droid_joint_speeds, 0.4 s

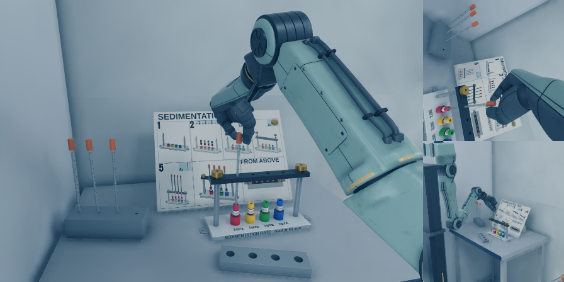R joints -6 0 131 -13 -80 -28, 573 -10 238, 28 -44 -85, 93 36 12, 4, tips 19 41 148, 21 74 150, 8 54 76, -14 48 69. Torso joints 789. Base. Camera 57 292 394, 88 -39 -27, -40 -92 2

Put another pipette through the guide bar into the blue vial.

[-0.05, 0.13, 0.13, 0.11, -0.22, -0.17, 0.85, 0.001, -0.016, 0.000, 0.000, 0.012, 0.000, 0.000, -0.001, 0.025, 0.000, 0.000, 0.020, 0.000, 0.000, 0.000, 0.000]
